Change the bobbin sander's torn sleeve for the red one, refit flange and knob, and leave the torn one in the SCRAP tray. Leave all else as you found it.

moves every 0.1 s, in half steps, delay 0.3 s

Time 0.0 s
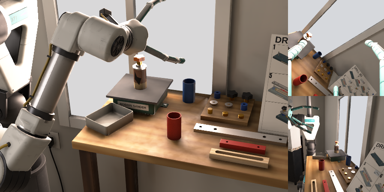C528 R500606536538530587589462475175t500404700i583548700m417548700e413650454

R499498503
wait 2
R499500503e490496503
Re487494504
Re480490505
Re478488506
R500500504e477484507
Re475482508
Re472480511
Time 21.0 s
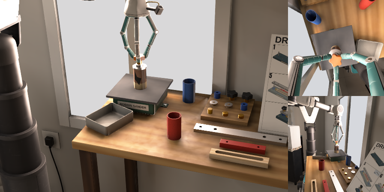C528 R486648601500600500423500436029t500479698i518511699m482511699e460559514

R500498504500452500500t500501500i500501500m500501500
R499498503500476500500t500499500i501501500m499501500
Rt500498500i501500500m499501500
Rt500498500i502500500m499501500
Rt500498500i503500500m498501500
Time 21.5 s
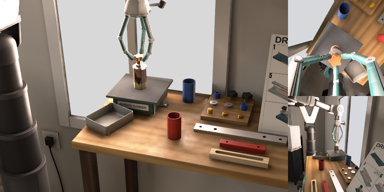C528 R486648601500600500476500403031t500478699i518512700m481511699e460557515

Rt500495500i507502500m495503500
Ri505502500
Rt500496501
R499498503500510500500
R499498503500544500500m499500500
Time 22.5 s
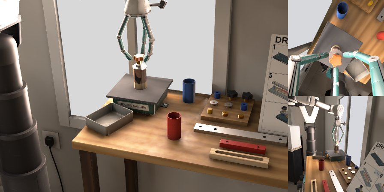C528 R486648601500600500453500412046t500470700i525515700m474515700e460558514

R497500504500648500500
R497498504500648500500e497520499
R498498501499648498500
R498498501499648498500
R496500502499648498500
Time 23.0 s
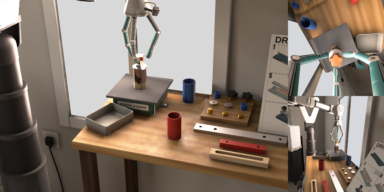C528 R486648601500600500400500493046t500470700i525515700m474515700e459562514

R499498503502648499500e496522497
R498498501500650500500
R498498501500650500500
R498498501500648500500
R499498503499648498500
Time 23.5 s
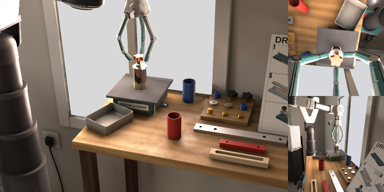C528 R486648601500600500443500582046t500470700i525515700m474515700e459566513

R499500503499648498500
R497500504499648498500e493528504
R497500504500648500500
R496498502500648500500
R498500501500650500500
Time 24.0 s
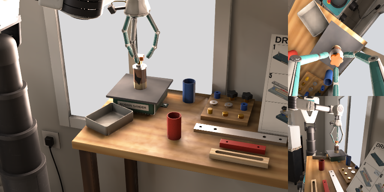C528 R486648601500600499543500590046t500470700i525515700m474515700e457573514

R500498500499650498500t500504500i497498500m503498500
R498498501499648498500t500505500i495497500m504497500e488538503
R499498503499644498500t500505500m504498500
R497498504499628498500t500505500i495497500m504498500
R499500503500604500500t500505500i495497500m504498500
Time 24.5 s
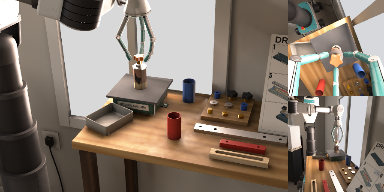C528 R486648601500600499600500508042t500473700i524514700m476514700e455580515

R498498501500566500500t500505500i499500500m504498500
R498500501500524500500t500505500m500499500
R498498501499474498500t500505498i491497497m506496498
R498500501500430500500t500510496i482492494m513491495e509474491
R498498501500394500500t500516494i476488491m521487492
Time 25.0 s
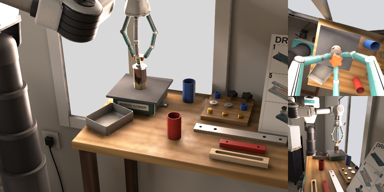C528 R486648601499600500578500438032t500479700i522510700m480512700e453586516

R497498499500370500500i478487492m522488492
R497498499500358500500t500516495m522489492
R499498498500352500500m523489492
R499496498500352500500e513456494
R500496500500352500500m522489492
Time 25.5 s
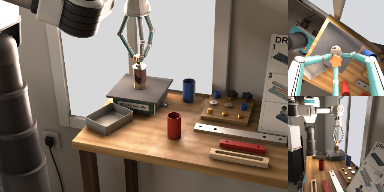C528 R485648601500600499600500491029t500481699i519510699m481511699e455580515

R500496500500352500500
R501498502500352500500
R501498502500352500500
R501496502498350501500
R501496502498350501500
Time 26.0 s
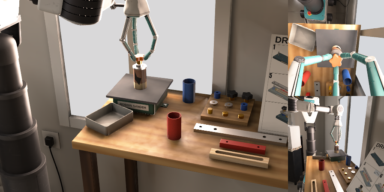C528 R485648601500600500559500581028t500481699i519509699m481511699e457572513

R502498504500350500500e507466501
R500498504500352500500
R500496504500352500500
R500496504500352500500
R498498505498350501500
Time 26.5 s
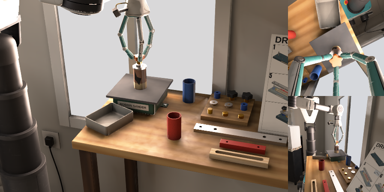C528 R485648601500600500459501591028t500481699i519509699m481511699e459566513

R498498505500350500500
R498498505500350500500
R497496504501352502500
R497496504498352501500e504476507
R495498504498352501500
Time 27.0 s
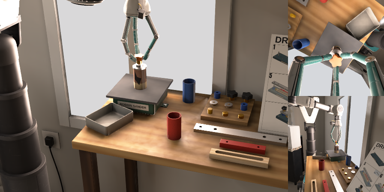C528 R486648601501600500401501511028t500481699i519509699m481511699e459561514

R495498504500354500500
R495498503500368500500
R496496502501390502500t500511497i485491495m515492495
R496498502500426500500t500503499i495497499m504498499
R496498502500458500500t500499500i500501500m499500500
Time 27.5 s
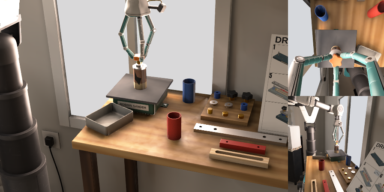C528 R486648601500600500440500420028t500481699i519509699m482511699e460558515

Rt500499500i501501500m499501500
Rt500498500i501501500m499501500
Rt500498500i501500500m498501500
Rt500493500i504503499m495503500
Rt500493500i505504499m495502500
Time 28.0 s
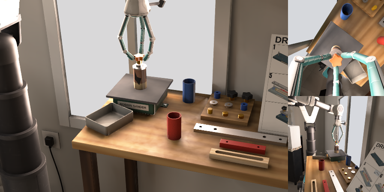C528 R486648601500600500478500402033t500479699i522511700m480512699e460557515

R498498501i503503500
R498498501500502500500
R498498501500526500500
R498498501500556500500
R498498501500592500500e501504502
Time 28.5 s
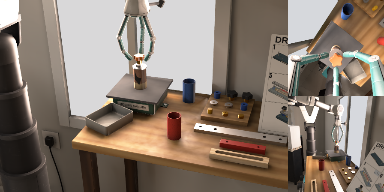C528 R486648601500600500478500402046t500471699i526515699m475515699e460557514

R498498501500618500500
R498498501500634500500
R498498501500640500500
R498498501500642500500
R498498501500642500500
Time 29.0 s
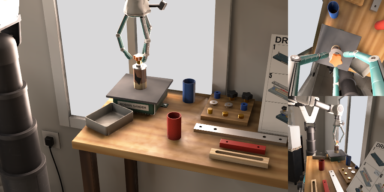C528 R486648601500600500433500426046t500471699i526515700m474515699e460558514

R498498501499642498500e498516501
R499500503499644498500
R498500501500644500500
R498500501500644500500
R500498500500642500500e497518499
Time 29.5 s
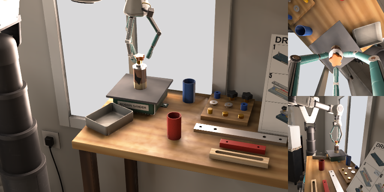C528 R486648601500600500401500516046t500471699i526515700m474515699e459562513

R499498503500642500500
R497498504500642500500
R497498504500644500500
R498498501500644500500
R500500500500644500500
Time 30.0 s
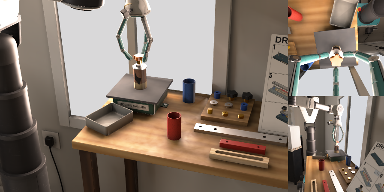C528 R486648601500600500460500592046t500471699i526515700m474515699e459566513

R500500500500642500500e494528501
R499498503500642500500
R498498501499642498500
R498498501499644498500
R498498501499644498500e491532504
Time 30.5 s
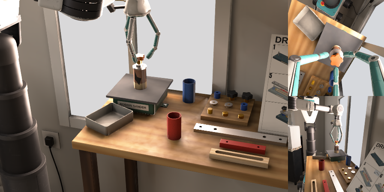C528 R486648601500600500556500583046t500471699i526515700m474515699e457573513

R498498501500644500500t500501500i498499500m501499500
R498500501500644500500t500504500i495498500m504498500
R499500503500642500500i495498500
R498500501500622500500t500504500i495498500m504498500e489532505
R499498503499596498500t500504500i495497500m504498500
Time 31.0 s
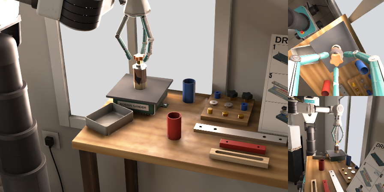C528 R486648600500600500600500496045t500471699i525514700m475514699e455580514

R498498501499560498500t500504500i499500500m504498500
R498498501499526498500t500504500m504498500
R498498501500488500500t500499500i498499499m500499500
R498498501500454500500t500505498i490494497m507495497
R499498503500418500500t500512496i483490494m514490494
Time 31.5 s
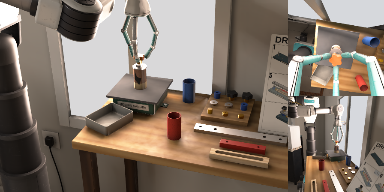C528 R486648601500600500573500431033t500477699i521512700m481512700e453585515

R499498503500388500500t500513497m515491495
R498498501500370500500t500511497i486490495m513493496
R498498501498362501500i488489496
R498498501498358501500e513456494
R498498501498358501500
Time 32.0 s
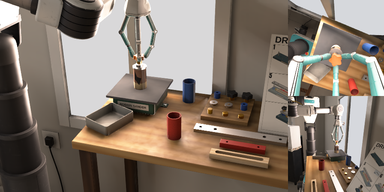C528 R486648601500600500595500470029t500479699i518512699m482510699e455580514

R497498499501356502500t500512496i485487494m514491495
R497498499501358502500t500511497
R497498499501356502500t500513496i484486493m515490494
R497498499500358500500t500514496i481485493m517488494
R497498499498356501500t500515495i480484492m518488493
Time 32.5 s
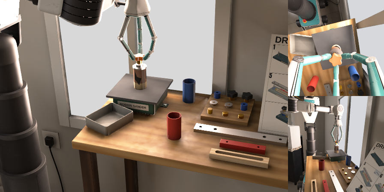C528 R486648601500600500577500563029t500479698i519512699m483511699e457573513

R497496499498358501500i481484492e507466501
R497498499498358501500
R499496498500358500500
R499496498500356500500
R499496498500356500500
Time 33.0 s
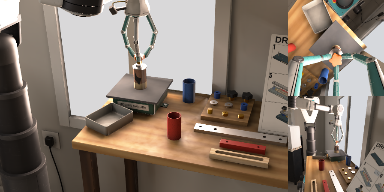C528 R486648601500600500488500599029t500479698i518512699m483511699e458567514

R499498498500356500500
R499496498500358500500e504472498
R499496498500358500500i482483492m518487493
R499496498500358500500
R501496497499356498500
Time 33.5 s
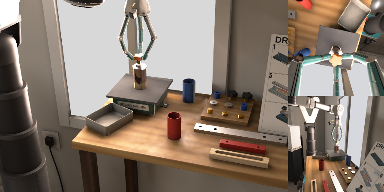C528 R486648601500600500410500543029t500479698i518512699m483511699e459562514

R501496497499356498500
R502496499500356500500
R502496499500360500500
R502496499500376500500t500515496i483483493e502486504
R500496500500396500500t500513496i486486494m516490494
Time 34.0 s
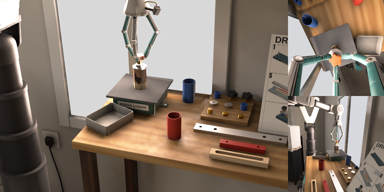C528 R485648601500600500415500447029t500479698i518511699m482510699e460558514

R501498502500430500500t500506499i494494498m507496498
R501498502500460500500t500500499i500501500m500501500
Rt500499500i501501500m499501500
Rt500499500i502500500m499501500
R498498501500498500500t500498500i503500500m499501500
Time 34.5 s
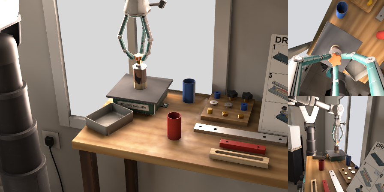C528 R486648600499600500474499404030t500478699i518512699m482509699e460556515

Rt500496500i505502500m497503500
Rt500495500i505503500m495504500
Rt500497501i504502500
R499498503500514500500t500498501
R499498503500552500500
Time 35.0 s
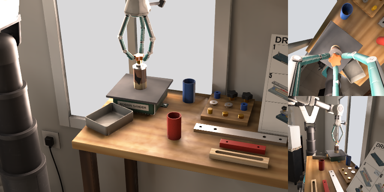C528 R486647600499600500478500402039t500473699i523514699m478512699e460556514

R499498503499592498500e500506500
R496500502499624498500
R496498502499638498500
R497498504501646497500
R499498503501648497500e498514496
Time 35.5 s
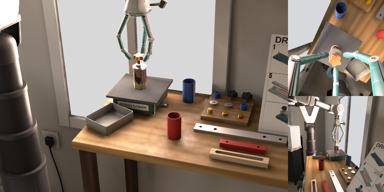C528 R486647600500600500450499414046t500470700i525515700m475515699e460557514

R499498503500648500500
R498498501500648500500
R499498503500648500500
R498500501500648500500
R497500504500648500500e496518497
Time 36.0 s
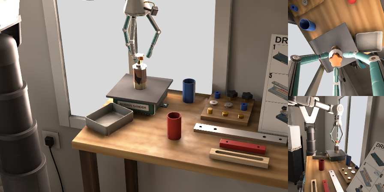C528 R486647601500600500400500497046t500470700i525515700m475515699e459561514

R497500504500648500500
R499498503499648498500
R499498503499648498500
R498498501500650500500
R498498501500650500500
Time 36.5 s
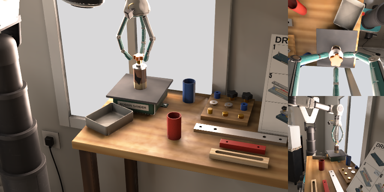C528 R486647601500600500447500585046t500470700i525515700m475515699e459565513

R498498501500650500500
R497500504500648500500e495526503
R497498504499648498500
R499498503499648498500
R498498501499648498500
